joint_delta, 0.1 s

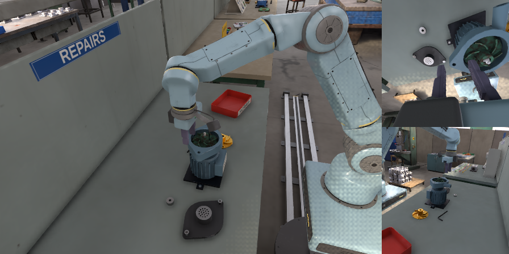R joints 1 29 25 85 -35 81 9, 573 149 213, 0 2 -100, -11 -99 -2, 38. Torso joints 414. Camera 388 629 648, 26 -75 -61, -96 -29 -6

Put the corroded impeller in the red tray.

R553460507567519470432500
